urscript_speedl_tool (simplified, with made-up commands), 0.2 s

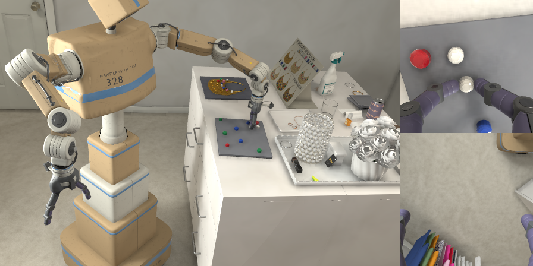R -324 895 853, 0 100 0, 62 0 79, 126, tips 0 -74 146, 0 74 147. L 358 1039 1632, 0 100 0, -3 0 -100, 15, tips 0 16 146, 0 -16 146. Base. Camera 1071, 5 56 83, 100 -9 0

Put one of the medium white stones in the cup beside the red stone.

right: speedl(in_tool([0.000, 0.000, 0.000, 0.00, 0.00, 0.00]), a=5)
right: rq_move(0)
right: set_thumb([0.000, 0.000, 0.000])
right: set_index([0.000, 0.000, 0.000])
left: speedl(in_tool([-0.028, -0.070, -0.071, 0.01, 0.00, -0.09]), a=5)
left: rq_move(254)
left: set_thumb([0.000, 0.000, 0.000])
left: set_index([0.000, 0.000, 0.000])
set_base([0.000, 0.000, 0.00])
